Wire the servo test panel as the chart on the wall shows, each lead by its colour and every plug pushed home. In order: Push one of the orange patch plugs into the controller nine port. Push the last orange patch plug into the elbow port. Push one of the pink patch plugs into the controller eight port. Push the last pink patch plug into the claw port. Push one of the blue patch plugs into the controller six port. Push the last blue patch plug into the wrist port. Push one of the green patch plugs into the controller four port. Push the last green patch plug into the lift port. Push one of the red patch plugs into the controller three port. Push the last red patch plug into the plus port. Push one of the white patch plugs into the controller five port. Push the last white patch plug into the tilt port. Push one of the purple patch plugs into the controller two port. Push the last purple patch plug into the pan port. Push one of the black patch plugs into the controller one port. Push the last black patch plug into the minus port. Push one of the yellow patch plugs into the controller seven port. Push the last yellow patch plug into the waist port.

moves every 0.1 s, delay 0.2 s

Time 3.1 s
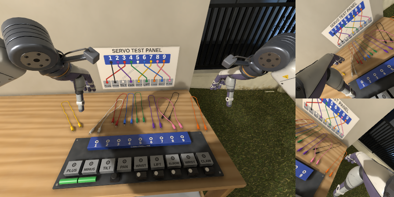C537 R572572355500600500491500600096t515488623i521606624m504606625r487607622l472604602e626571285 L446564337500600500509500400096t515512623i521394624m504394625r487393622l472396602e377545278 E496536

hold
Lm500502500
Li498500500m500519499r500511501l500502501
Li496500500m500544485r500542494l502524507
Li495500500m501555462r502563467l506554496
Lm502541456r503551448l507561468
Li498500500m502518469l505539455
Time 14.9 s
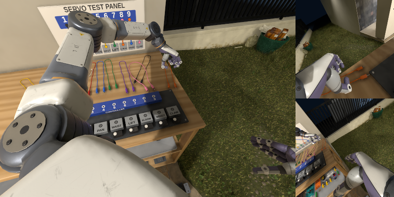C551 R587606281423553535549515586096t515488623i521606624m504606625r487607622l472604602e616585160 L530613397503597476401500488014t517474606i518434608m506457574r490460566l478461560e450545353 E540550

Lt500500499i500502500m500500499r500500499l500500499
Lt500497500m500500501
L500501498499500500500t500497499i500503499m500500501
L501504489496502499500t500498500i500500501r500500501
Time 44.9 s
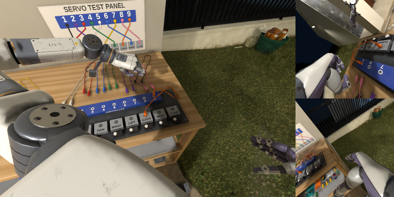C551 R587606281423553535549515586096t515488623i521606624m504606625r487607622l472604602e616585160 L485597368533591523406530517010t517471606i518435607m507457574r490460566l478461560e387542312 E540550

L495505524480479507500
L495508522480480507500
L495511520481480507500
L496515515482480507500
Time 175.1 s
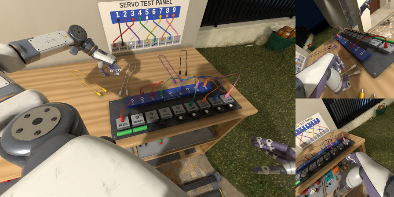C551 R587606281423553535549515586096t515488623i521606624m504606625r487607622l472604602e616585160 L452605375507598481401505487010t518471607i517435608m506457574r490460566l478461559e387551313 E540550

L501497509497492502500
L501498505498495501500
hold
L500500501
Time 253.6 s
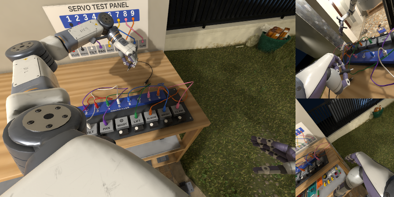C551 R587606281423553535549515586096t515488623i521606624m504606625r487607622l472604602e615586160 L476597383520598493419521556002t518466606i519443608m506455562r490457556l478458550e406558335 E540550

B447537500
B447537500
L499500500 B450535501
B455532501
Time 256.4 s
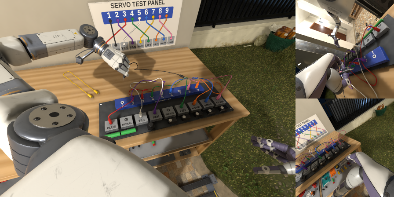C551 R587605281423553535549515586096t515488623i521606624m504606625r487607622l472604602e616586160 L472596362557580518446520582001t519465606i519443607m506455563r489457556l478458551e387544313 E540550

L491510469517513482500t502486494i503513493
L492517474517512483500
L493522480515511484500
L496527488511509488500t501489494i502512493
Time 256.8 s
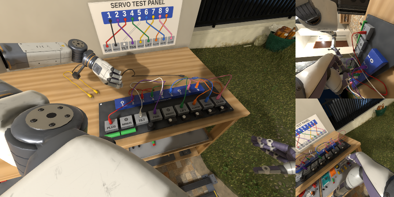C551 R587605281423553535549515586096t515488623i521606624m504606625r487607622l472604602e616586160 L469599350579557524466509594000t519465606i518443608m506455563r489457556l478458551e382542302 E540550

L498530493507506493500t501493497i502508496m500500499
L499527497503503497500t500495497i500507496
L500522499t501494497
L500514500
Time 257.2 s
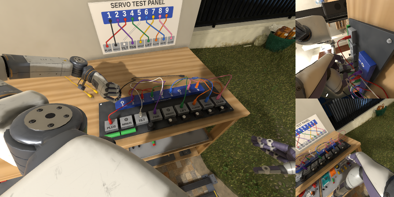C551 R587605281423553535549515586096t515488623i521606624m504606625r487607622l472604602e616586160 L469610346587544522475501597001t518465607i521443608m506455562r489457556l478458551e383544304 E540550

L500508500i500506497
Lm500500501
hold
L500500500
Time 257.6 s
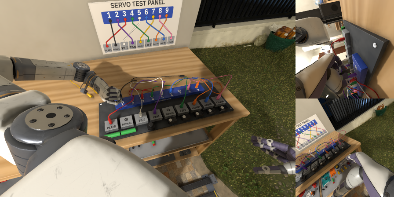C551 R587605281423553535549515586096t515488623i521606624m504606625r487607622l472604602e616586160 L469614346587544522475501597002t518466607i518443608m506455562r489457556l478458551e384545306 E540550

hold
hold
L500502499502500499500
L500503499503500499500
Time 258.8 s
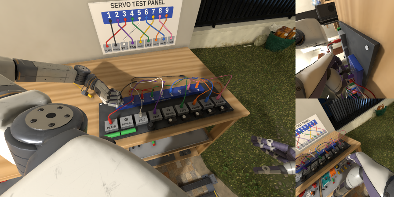C551 R587605281423553535549515586096t515488623i521606624m504606625r487607622l472604602e616586160 L468617346588542523475498597001t518466606i518443608m506455563r489457556l478458551e384545307 E540550

L500502500t502486493i503513493
L500503501t503482490i504516489
L499505502
L499507502t503482490i504517489
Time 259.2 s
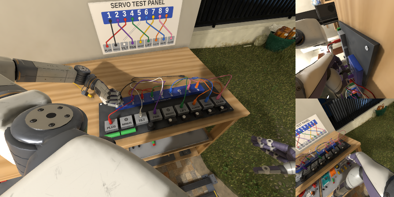C551 R587605281423553535549515586096t515488623i521606624m504606625r487607622l472604602e616586160 L469618346588542523475498597000t518465606i518443608m506455563r489457556l478458551e384546307 E540550

L499507502
L499507502
L499508502
L498509502
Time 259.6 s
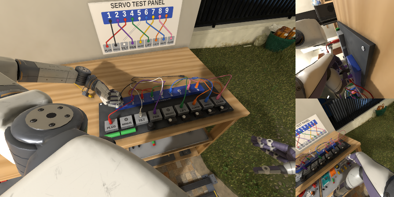C551 R587605281423553535549515586096t515488623i521606624m504606625r487607622l472604602e616586161 L468619346588542523475498597000t518464606i518443608m506455563r489457556l478458551e385546309 E540550

L498510502
L499508502
hold
hold
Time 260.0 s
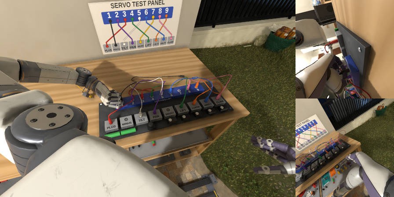C551 R587605281423553535549515586096t515488623i521606624m504606625r487607622l472604602e616586161 L468620346588542523475498597000t517464606i518443608m506455563r489457556l478458551e385547310 E540550

hold
L499504501
L499501500
L499500500t503483490i504518488
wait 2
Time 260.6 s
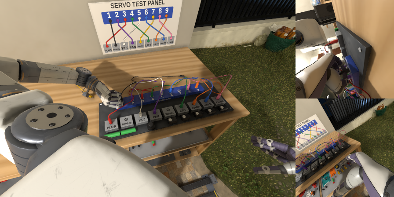C551 R587605281423553535549515586096t515488623i521606624m504606625r487607622l472604602e616586160 L468620346588542523475498597000t518464606i518443608m506455563r489457556l478458551e385546309 E540550

Lt502486493i503514492
Lt500495498i501505498
Lt500501500i500499500
Lt500504501i500497500
Lt500505501i499495499
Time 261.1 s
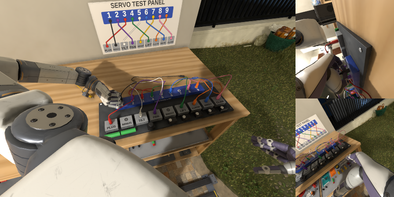C551 R587605281423553535549515586096t515488623i521606624m504606625r487607622l472604602e616586160 L468620346588542523475498597002t517465606i518442609m506455563r489457556l478458551e385546309 E540550

Lt500507500i499493499m500501505r500502504l500502504
Lt500503499m500502507r500501504l500501503
Li500497500m500502508r500502507l501502506
Lt500499500m500500506r500500504l501500503
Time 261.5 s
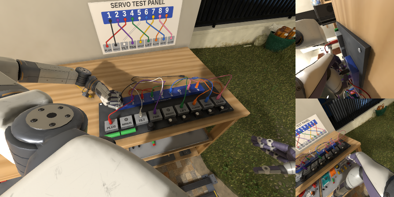C551 R587605281423553535549515586096t515488623i521606624m504606625r487607622l472604602e616586160 L468620346588542523475498597011t517472606i518435608m506456567r490459559l478460553e385546309 E540550

L496498499i500501500m500499504r500499503l500500503
L492494498r500500502l500500502
L493486498499499500500r500500502
L497479499497497500500m500500501e492496484
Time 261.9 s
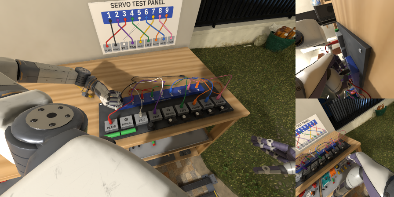C551 R587605281423553535549515586096t515488623i521606624m504606625r487607622l472604602e616586160 L466619345588542523475498597010t517471606i518435608m506456573r490459564l478460558e384545307 E540550

L500477500492491499500r500501501l501500501e491495481
L501479501487484498500
L502480502483480498500r500501501
L503478502482479498500
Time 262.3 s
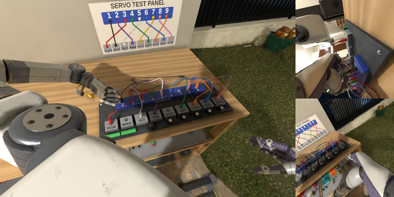C551 R587606281423553535549515586096t515488623i521606624m504606625r487607622l472604602e616586160 L466611346585544530463509592010t517471606i517435608m506457574r490459565l479460559e381543300 E540550

L506478504482478498500
L508478505481477498500
L512480507481477498500
L515483510482477498500
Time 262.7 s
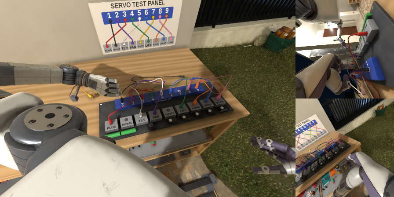C551 R587606281423553535549515586096t515488623i521606624m504606625r487607622l472604602e616586160 L468602348574552543437533570010t517471606i517435608m506457574r490460566l479460559e379539292 E540550

L518487512482478497500
L520490513482477497500
L522494514481477498500
L523497515481477498500
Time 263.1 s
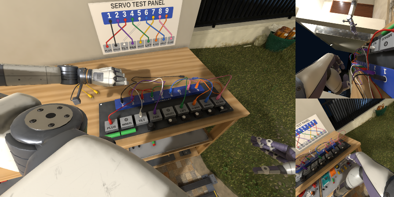C551 R587606281423553535549515586096t515488623i521606624m504606625r487607622l472604602e616586160 L475597353561562550421550535010t517471606i517435608m506457574r490460566l479460559e379537289 E540550

L525498517482477498500
L525500517482477498500
L525500516482478498500
L526500516482479499500e506544522
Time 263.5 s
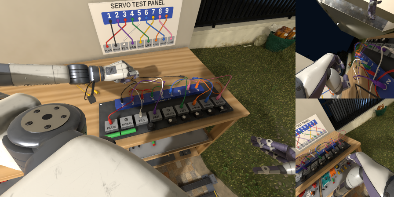C551 R587606281423553535549515586096t515488623i521606624m504606625r487607622l472604602e616586160 L484596360547574548418557493010t517471606i517435608m506457574r490460566l479460559e379545293 E540550

L528500517482479499500e514534534
L530500520483477498500e521518545
L531499520483477498500e529503552
L532498521482477498500
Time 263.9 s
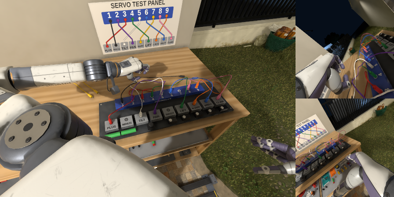C551 R587606281423553535549515586096t515488623i521606624m504606625r487607622l472604602e616586160 L496597368534586538430550449010t517471606i518435608m506457574r490460566l479460559e384558306 E540550

L534498522482477499500
L536500524481477499500
L540500526481477499500
L543501527482477499500
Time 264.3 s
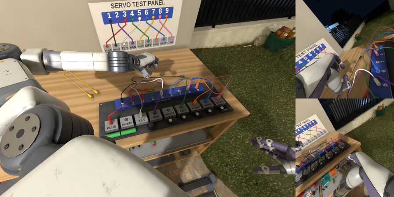C551 R587606281423553535549515586096t515488623i521606624m504606625r487607622l472604602e616586160 L508597376527593525451536421010t517471606i517435608m506457574r490460566l479460559e401552330 E540550

L547501529482478499500
L550502531483478498500e573480532
L546510529485481498500e567487523
L539519524488485499500e555495515
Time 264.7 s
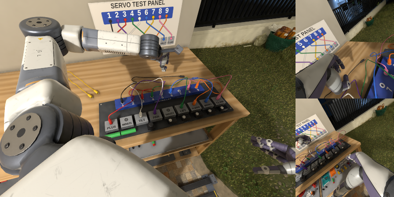C551 R587606281423553535549515586096t515488623i521606624m504606625r487607622l472604602e616586160 L527598388524597508481513403010t517471606i517435608m506457574r490460566l479460559e428542347 E540550

L523525515493491499500
L510525507497495500500
L501516502499498500500
L499506500
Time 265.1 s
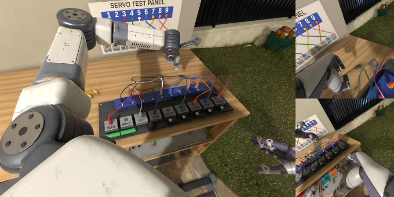C551 R587605281423553535549515586096t515488623i521606624m504606625r487607622l472604602e616586160 L538607394525597499496500400010t517471606i517435608m506457574r490460566l479460559e445543352 E540550

hold
hold
L513505500500502496500
L526513502499504491500
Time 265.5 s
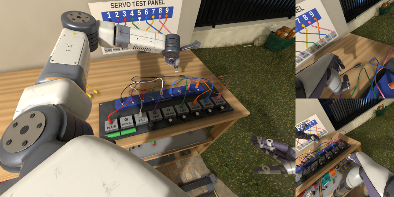C551 R587605281423553535549515586096t515488623i521606624m504606625r487607622l472604602e616586160 L538608395525597499496500400010t517471606i517435608m506457574r490460566l479460559e445543352 E540550

L531527508498506488500
L527538514498507486500e514524503
L517542517499506488500
L508538517500504491500
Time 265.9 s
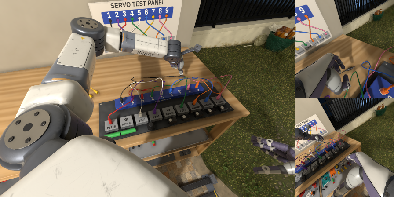C551 R587605281423553535549515586096t515488623i521606624m504606625r487607622l472604602e616586160 L549618398539592495489499401010t517471606i517435608m506457574r490460566l479460559e450550354 E540550

L502530514
L501521510
L501514507500500499500
L501510505
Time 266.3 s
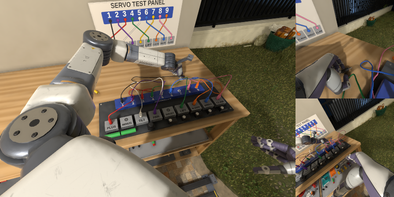C551 R587605281423553535549515586096t515488623i521606624m504606625r487607622l472604602e616586160 L552631403546589493485500401010t517471606i517435608m506457574r490460566l479460559e454559354 E540550

L500505503
hold
hold
hold
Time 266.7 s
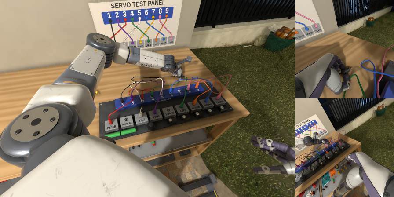C551 R587605281423553535549515586096t515488623i521606624m504606625r487607622l472604602e616586160 L552633405547588493485500401010t518471606i518436607m506457574r490460566l479460559e455560354 E540550

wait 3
Li500499501
Lt499495500i500504501
hold
Li501505500
Lt500497500i501505500
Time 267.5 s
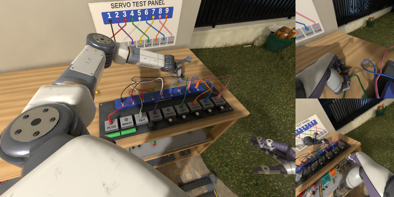C551 R587605281423553535549515586096t515488623i521606624m504606625r487607622l472604602e616586160 L552633405547588493485500401008t518470607i518437608m506457574r490460566l479460559e455560354 E540550

Li501505500
Li500505500
Lt500499499i500503499
Lt500493496i501508495m500500498r500500498l500500498
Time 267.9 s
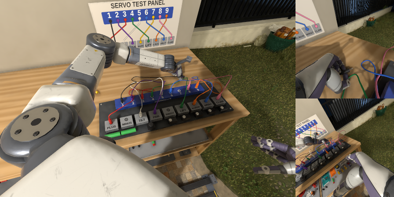C551 R587605281423553535549515586096t515488623i521606624m504606625r487607622l472604602e616586160 L552633405547588493485500401003t518467607i519442608m506457574r490460566l479460559e455560354 E540550

Lt501487493i503513492m500500497r500500497
Lt501486493i503513492m500500497l501500497
Lm500500497r500500497
L500500500m500500497r500500497l501499498
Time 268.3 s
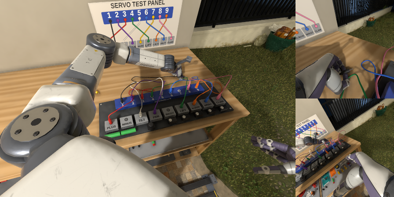C551 R587605281423553535549515586096t515488623i521606624m504606625r487607622l472604602e616586160 L552633405547588493485500401001t518466605i519444607m506456572r490460564l479460557e455560354 E540550

L500495500m500500497l500500498
L500487500502501500500i502512494m500500497r500500497l500500498e498491501
L499480499504504500500t501492497i502508496m500500497l500500498
L499478498509510501500t500494498i500507497m500500497r500499497l500499498
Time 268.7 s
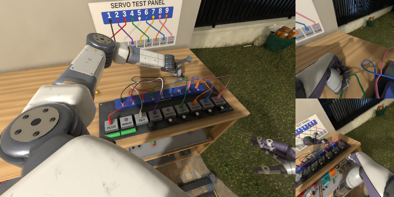C551 R587605281423553535549515586096t515488623i521606624m504606625r487607622l472604602e616586160 L552632405546588493485500401000t518465605i519444607m506456568r490460561l479460555e454558354 E540550

L499480498514515502500m500500497l500499498
L499482497518519502500t501494497r500499498l500499498
L499480497519521502500m500499498r500499499
L498480495520521502500
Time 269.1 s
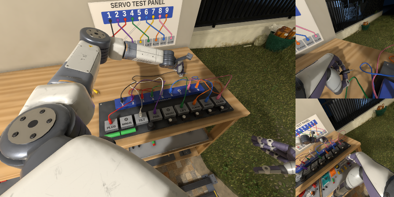C551 R587605281423553535549515586096t515488623i521606624m504606625r487607622l472604602e616585160 L552622404543590501465518408001t517466606i518444608m506456564r490459557l478459552e449555353 E540550

L498480494520521501500
L497482493519521501500t501493496i502508495r500499499
L497481493519521502500t501494497i502507496
L497482492520521502500r500499499
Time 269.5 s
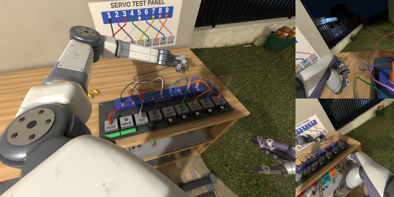C551 R587605281423553535549515586096t515488623i521606624m504606625r487607622l472604602e616585160 L551614403543589513442538428001t517466606i518444608m506455563r490459557l478459551e442553352 E540550

L497482491520521501500i501507497
L496482491519521502500t501493497i501508496
L496482492519521502500t501491496i501509495
L497482491519521502500t500494497i500507496
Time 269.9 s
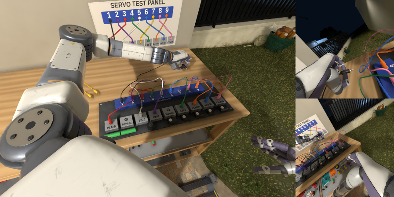C551 R587605281423553535549515586096t515488623i521606624m504606625r487607622l472604602e616586160 L550607399545586525423552462001t517466606i520444608m506455563r490458556l478459551e436551351 E540550

L496483490519520502500t501493497
L497484491517519501500t501494497
L497488493514516501500
L498493497508509501500t501493496i502508495
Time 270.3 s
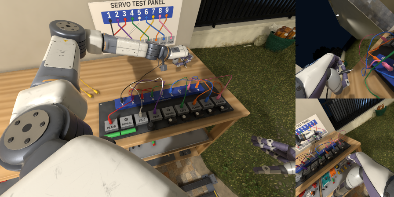C551 R587605281423553535549515586096t515488623i521606624m504606625r487607622l472604602e616586160 L549599396551579534416554502001t517466606i519444608m506455563r490458556l478459551e433548349 E540550

Lt500494497i501507496
L500500500500501500500
hold
hold
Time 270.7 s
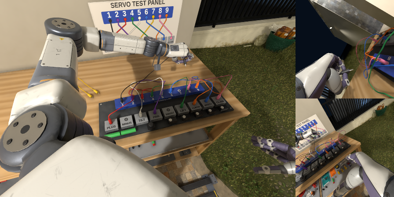C551 R587605281423553535549515586096t515488623i521606624m504606625r487607622l472604602e616586160 L548596394554576536416552517001t517466606i519444608m506455563r490458556l478459551e432547349 E540550

hold
B495504500
B484511500
B472519500
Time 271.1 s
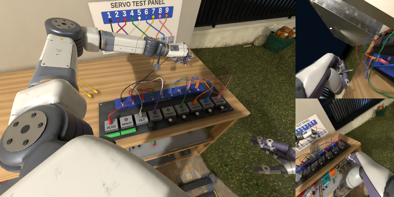C551 R587605281423553535549515586096t515488623i521606624m504606625r487607622l472604602e616585160 L548596394554576535416552517001t516466606i519444608m506455563r490458556l478459551e432547349 E540550

B462527500
L496497499 B454532500
B450535500
B450536500
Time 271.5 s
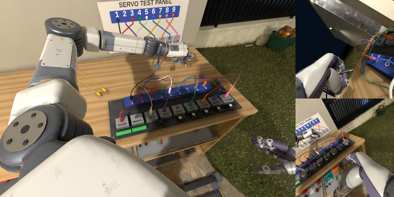C551 R587605281423553535549515586096t515488623i521606624m504606625r487607622l472604602e616586160 L548596394554576535416552517001t516466606i519444608m506455563r490458556l478459551e432547349 E540550

B453533500
B458529500
B468523500
B478515500
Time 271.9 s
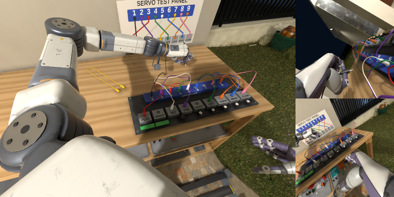C551 R588605281423553535549515586096t515488623i521606624m504606625r487607622l472604602e619586161 L548596395555576535416552517001t516466606i519444608m506455563r490458556l478459551e435547350 E540550

B491506500
hold
hold
hold
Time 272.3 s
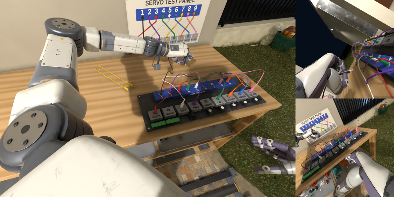C551 R588605281423553535550515586096t515488623i521606624m504606625r487607622l472604602e617586160 L548596395555576535416552517001t516466606i519444608m506455563r490458556l478459551e433547349 E540550

hold
hold
hold
hold
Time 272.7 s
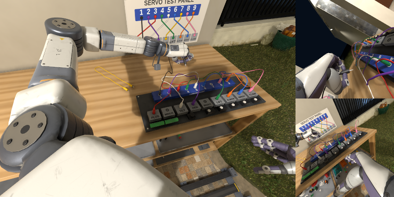C551 R588605281423553535549515586096t515488623i521606624m504606625r487607622l472604602e617586160 L548596395555576535416552517001t516466606i519444608m506455563r490458556l478459551e433547349 E540550

hold
hold
hold
L494500486505505500500
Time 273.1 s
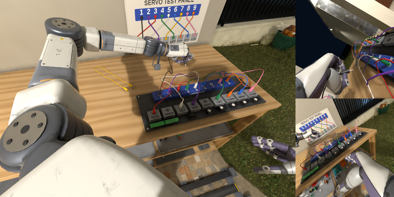C551 R587605281423553535549515586096t515488623i521606624m504606625r487607622l472604602e616586160 L548596394554576535416552517001t516466606i519444608m506455563r490458556l478459551e432547349 E540550

L487499470510511501500
L480499455515516501500
L477499446518519501500t500493496i502509495
L475500441519521501500t500494497i502508496
